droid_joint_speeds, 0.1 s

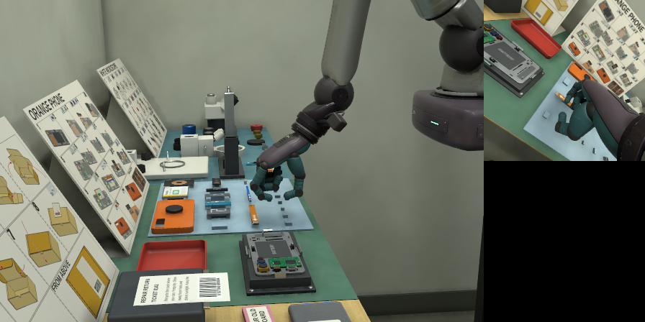R joints -14 42 0 127 7 -27 0, 468 104 46, 2 2 -100, 99 12 2, 11, tips 18 28 106, 18 65 108, 6 44 74, -10 40 66, -22 39 59. Torso joints 720. Base. Camera 589 1148 406, -5 -97 -25, -100 6 -2

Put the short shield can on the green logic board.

[-0.22, 0.01, -0.44, 0.08, 1.05, 0.04, 0.17, 0.88, 0.000, 0.000, 0.000, 0.000, 0.000, 0.000, 0.000, 0.000, 0.000, 0.000, 0.000, 0.000, 0.000, 0.000, 0.000, 0.000, 0.000, 0.000, 0.00]
